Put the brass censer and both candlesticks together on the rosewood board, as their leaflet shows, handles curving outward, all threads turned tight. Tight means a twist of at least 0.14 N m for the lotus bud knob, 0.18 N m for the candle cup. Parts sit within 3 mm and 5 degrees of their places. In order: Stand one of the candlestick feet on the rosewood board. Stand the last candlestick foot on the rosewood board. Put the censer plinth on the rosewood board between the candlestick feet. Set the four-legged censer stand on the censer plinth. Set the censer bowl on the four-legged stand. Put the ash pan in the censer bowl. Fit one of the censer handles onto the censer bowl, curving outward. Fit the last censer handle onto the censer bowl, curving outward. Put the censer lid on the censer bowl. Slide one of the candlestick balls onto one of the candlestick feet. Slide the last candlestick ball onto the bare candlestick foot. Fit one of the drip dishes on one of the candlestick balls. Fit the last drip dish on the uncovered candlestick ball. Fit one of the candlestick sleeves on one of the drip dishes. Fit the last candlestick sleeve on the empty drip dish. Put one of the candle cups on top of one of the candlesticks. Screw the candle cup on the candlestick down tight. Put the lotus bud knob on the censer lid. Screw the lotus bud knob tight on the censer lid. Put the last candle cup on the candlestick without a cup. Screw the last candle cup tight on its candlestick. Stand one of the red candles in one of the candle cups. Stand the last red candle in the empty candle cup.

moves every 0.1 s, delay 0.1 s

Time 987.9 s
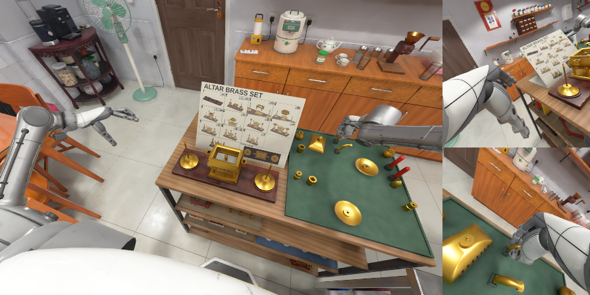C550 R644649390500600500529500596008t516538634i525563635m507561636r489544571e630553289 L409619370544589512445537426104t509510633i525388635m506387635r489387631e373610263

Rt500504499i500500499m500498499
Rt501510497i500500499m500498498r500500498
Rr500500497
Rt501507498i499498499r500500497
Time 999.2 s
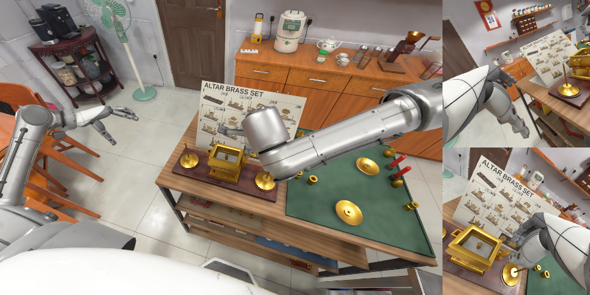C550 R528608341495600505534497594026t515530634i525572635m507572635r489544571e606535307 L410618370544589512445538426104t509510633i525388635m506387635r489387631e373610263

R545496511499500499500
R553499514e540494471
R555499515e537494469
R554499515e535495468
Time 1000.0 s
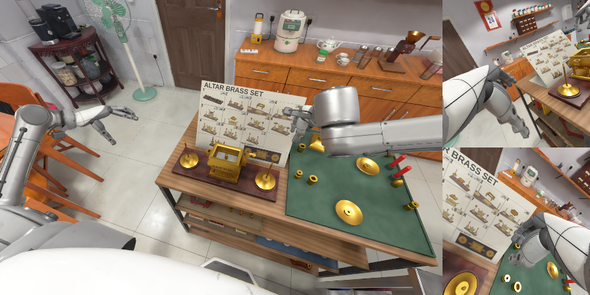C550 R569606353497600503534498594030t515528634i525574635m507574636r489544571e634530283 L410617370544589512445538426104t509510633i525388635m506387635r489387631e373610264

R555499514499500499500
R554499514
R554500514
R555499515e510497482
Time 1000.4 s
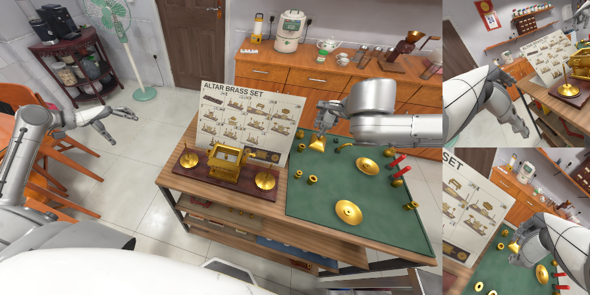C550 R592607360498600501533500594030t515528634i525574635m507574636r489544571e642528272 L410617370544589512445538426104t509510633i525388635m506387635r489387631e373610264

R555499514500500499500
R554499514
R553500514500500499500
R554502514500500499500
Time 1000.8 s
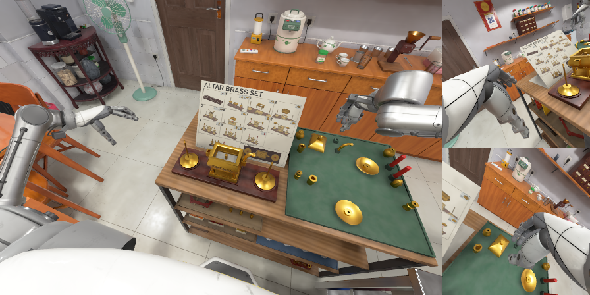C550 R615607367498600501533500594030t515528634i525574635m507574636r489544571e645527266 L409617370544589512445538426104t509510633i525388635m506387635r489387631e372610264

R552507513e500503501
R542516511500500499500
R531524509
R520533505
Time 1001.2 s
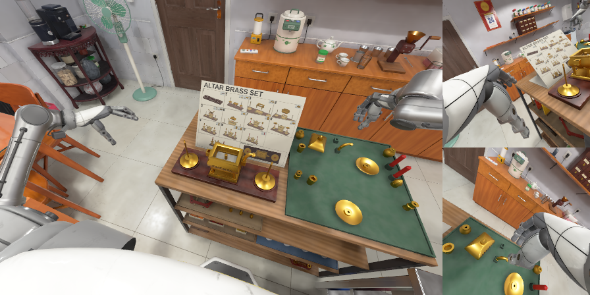C550 R635612372499600499533501595030t515528634i525574635m507574636r489544571e645529265 L409617370544589512445538426104t509510633i525388635m506387635r489387631e372610264

R511536502501500499500
R504538500
R501536499
R499529498e497518507
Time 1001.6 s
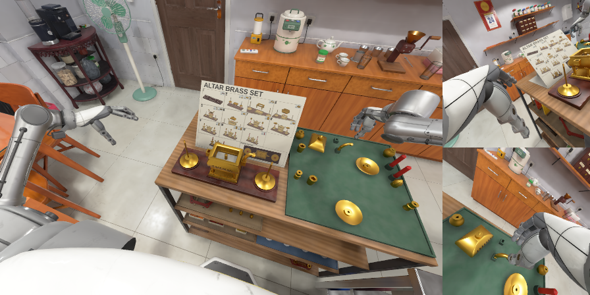C550 R640627373500600500532501595030t515528634i525574635m507574636r489544571e645539268 L409617370544589512445537426104t509510633i525388635m506387635r489387631e372610264

R499520498e498512505
R499511499
R500505499
R500502498
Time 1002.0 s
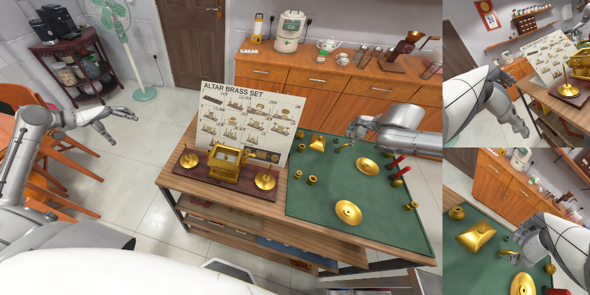C550 R639635373500600500533500595030t515528634i525574635m507574636r489544571e645545270 L409618370544589512445537426104t509510633i525388635m506387635r489387631e372610264

hold
R500499499
hold
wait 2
R500509500
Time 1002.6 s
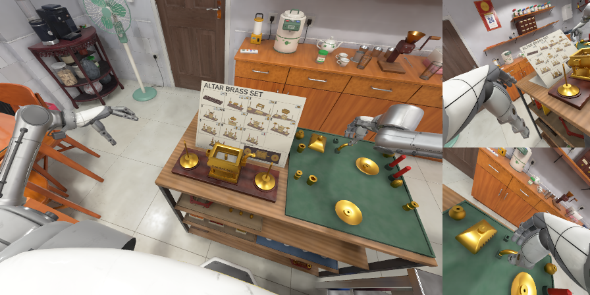C550 R639635373500600500533500595030t515528634i525574635m507574636r489544571e645545270 L409618370544589512445537426104t509510633i525388635m506387635r489387631e372610264

R500518502
R499522501
R500519500
R501515499
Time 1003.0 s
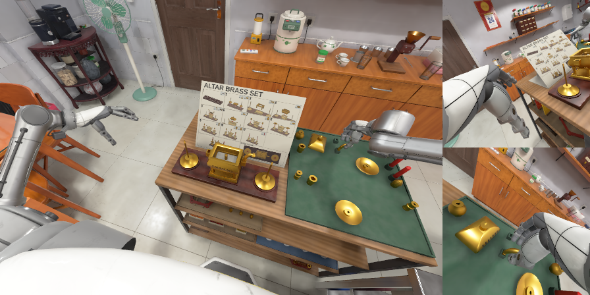C550 R639643374500600500533500595030t515528634i525574635m507574636r489544571e644550271 L409618370544589512445537426104t509510633i525388635m506387635r489387631e372610263

R500511499
R500508498
R500504498
hold
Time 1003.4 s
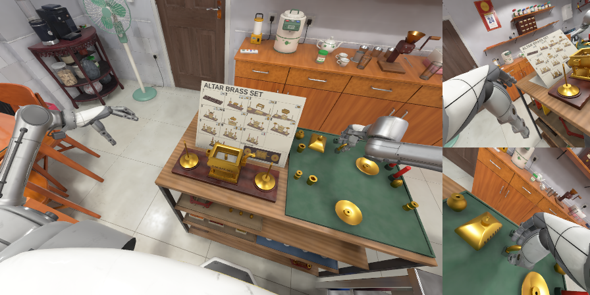C550 R639648374500600500533500595030t515528634i525574635m507574636r489544571e643555272 L409617370544589512445537426104t509510633i525388635m506387635r489387631e372610264

R500500499
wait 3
Rt501503500i500497500m500496500
Rt501505500i500495500m500494500
Ri500495500
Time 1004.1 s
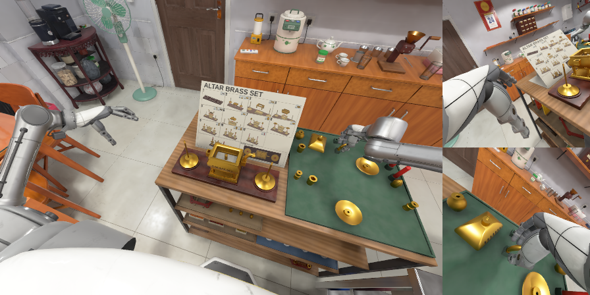C550 R639648374500600500533500595029t515528634i525573635m507573636r489544571e643555272 L409618370544589512445537426104t509510633i525388635m506387635r489387631e372610264

Rt501504500i500495500m500494500
Rt500503500i500495500m500494500
Rt500503500i500495500m500494500
Rt500503501i500495500m500494500
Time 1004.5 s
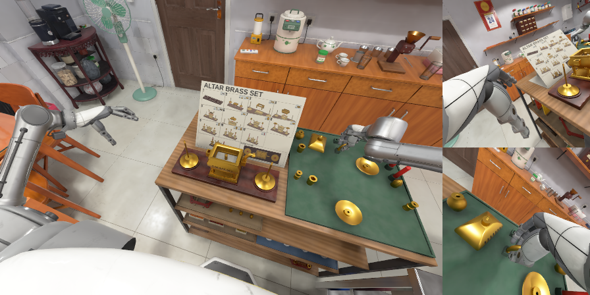C550 R639648374500600500533500595016t516534634i525567636m507565636r489544571e643555272 L409618370544589512445537426104t509510633i525388635m506387635r489387631e372610264

Rt501503501i500495500m500494500
Rt501504500i500495500m500494500
Rt500501500i500494500m499499500
Rt501505499i500499500m499498499
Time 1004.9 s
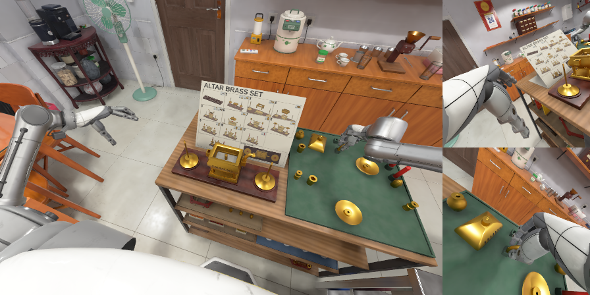C550 R639648374500600500533500595008t516536635i526561636m507559636r489544571e643555272 L409618370544589512445537426104t509510633i525388635m506387635r489387631e372610264

Rt501509497i499498498m499496497r500500499
Rt501511497i499498498r500500497
Rt501509497i499496498
Rt500507498i499494498r500500497
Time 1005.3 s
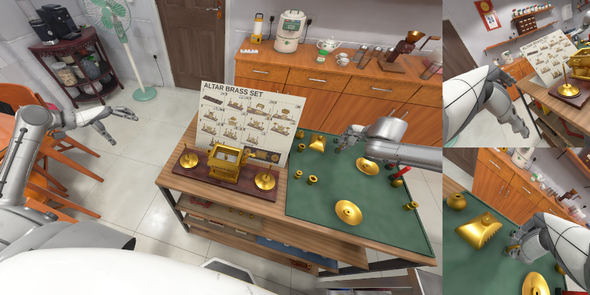C550 R639648374500600500533500595005t517538634i526561636m506558635r489544570e643555272 L409618370544589512445537426104t509510633i525388635m506387635r489387631e372610264

Rt500507498r500500497
R500498499t500507498r500500497
R500496499
R500494499t500507498m500497499r500501497
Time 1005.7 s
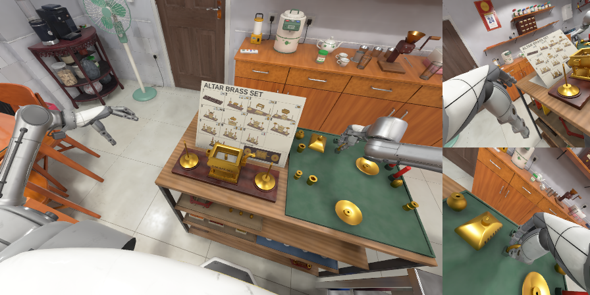C550 R639648374500600500533500595005t517538634i526561636m506558635r489544566e643555272 L409618370544589512445537426104t509510633i525388635m506387635r489387631e372610264

R500490498t500507498
R501486498t500507498
R501482499t500507498r500501499
R500482499t500507498e500486501
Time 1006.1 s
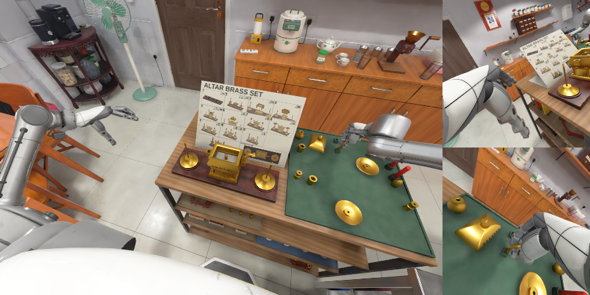C550 R639644374500600500533500595005t517538634i526561636m507558635r489545563e643553271 L409618370544589512445537426104t509510633i525388635m506387635r489387631e372610263

R500485499t500507498e499487503
R500490499t500508498i498494498r500500499
R500494499t500509497i498493497m500496498
R500498498t500510497m500495498r500501499
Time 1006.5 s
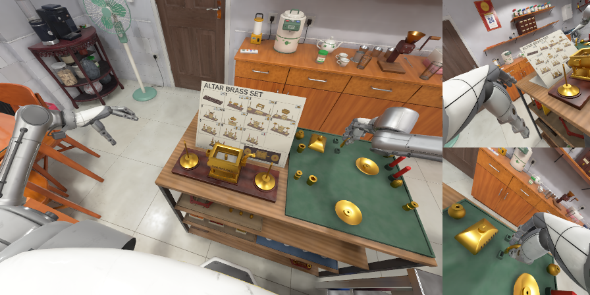C550 R639638374500600500533500595005t517538634i526561636m507558635r489546562e644548271 L409618370544589512445538426104t509510633i525388635m506387635r489387631e373610263

Rt500510497m500496498r500501499
Rt500510497
Rt500510497
Rt500510497
R500499499t499510497
Rt499510497
Rt499510497
R500497499t499510497
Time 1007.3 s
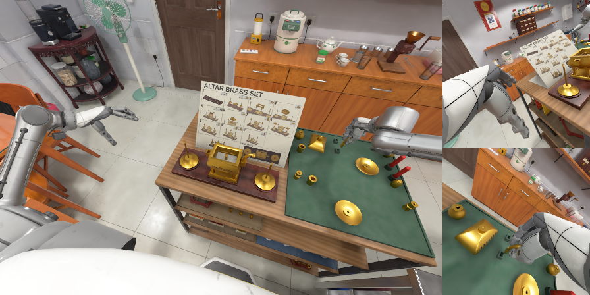C550 R639638374500600500533500595004t517538634i526561635m507557635r489547561e644547271 L409618370544589512445537426104t509510633i525388635m506387635r489387631e372610263

R500487499t499510497
R500475498t499510497
R499460498500499500500t499510497
R497450497500498500500t499507498i499494498m500498499
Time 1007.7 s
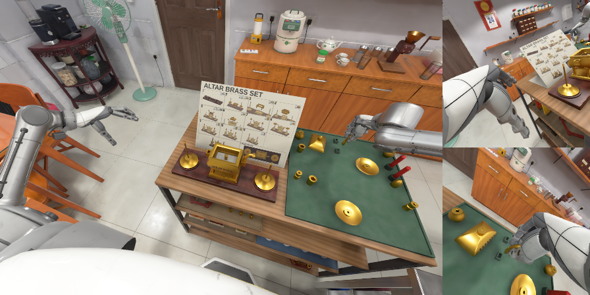C550 R639633374500600500533500595004t517538634i526561635m507557635r489547561e644544270 L409618370544589512445537426104t509510633i525388635m506387635r489387631e372610263

R488448495500493500500t499508498e500464493
R478454491499488500500t499509497i498493498m500497499
R471467489499484500500t499510497
R467480488499481500500t499510497
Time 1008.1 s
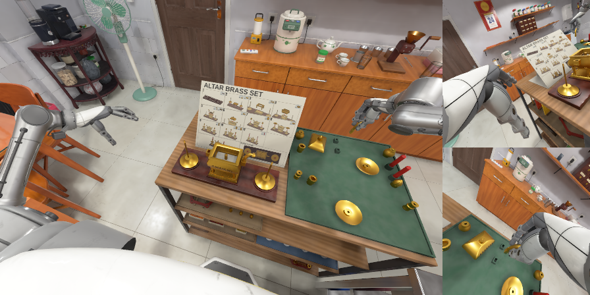C550 R634613373500600501523499597005t516538634i526561635m507558635r489547561e645530266 L409617370544589512445537426104t509510633i525388635m506387635r489387631e372610264

R466491487500480500500t499510497m500496498
R466497487500480501500t499510497
R466499486499480501500t498510497
R466499486499480501500t498510497e496490503
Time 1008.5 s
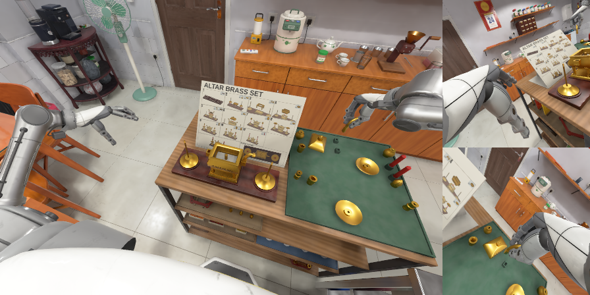C550 R620608368500600501496499600005t517538634i525561636m507557635r489547561e646525263 L409617370544589512445537426104t509510633i525388635m506387635r489387631e372610264

R465500487500480501500t498510497e495490505
R465500487500481500500t498510497e494491507
R466500487499481500500t498510497
R466499486499480501500t498510497
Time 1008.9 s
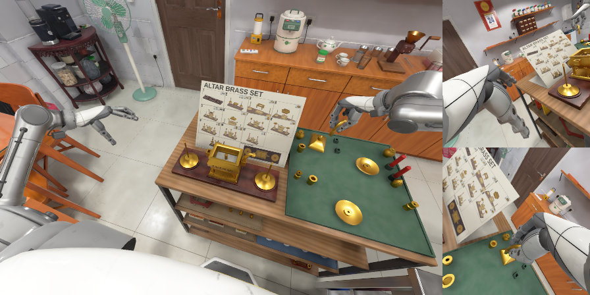C550 R604608362501600500464500593005t517538634i525561636m507557635r489547561e644520264 L409617370544589512445537426104t509510633i525388635m506387635r489387631e372610264

R466499487500480501500t498510497
R466500486500481500500t498510497
R465499487500481500500t498510497
R466499488499481501500t498510497
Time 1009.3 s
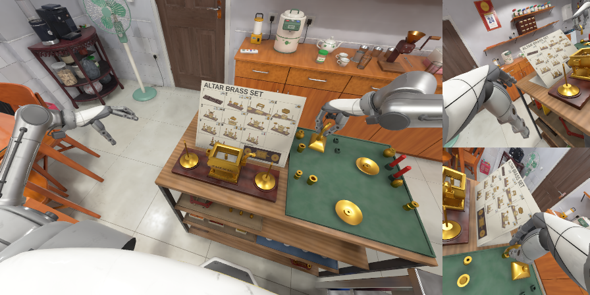C550 R591608358500600500442500582005t517538634i525561636m507557635r489547561e642519267 L410617370544589512445537426104t509510633i525388635m506387635r489387631e372610264

R466500488499481501500t498510497
R467500489499480500500t498510497
R467499490500480500500t498510497m499497499e492507516
R468499491500481501500t498510497e491508517
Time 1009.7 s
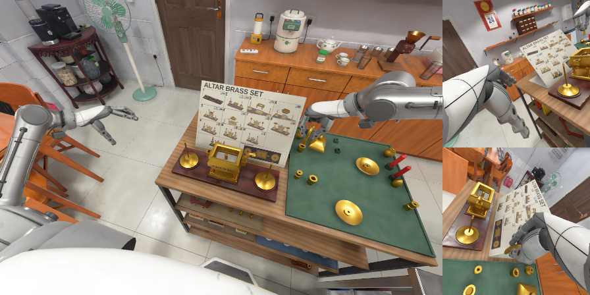C550 R577608354500600500421501562005t517538634i525561636m507557635r489547561e639520272 L410617370544589512445537426104t509510633i525388635m506387635r489387631e372610264

R468499492499481501500t498510497
R469500493499481500500t497510497i499492497
R469500494500481500500t497510497
R469500494500481501500t497510497
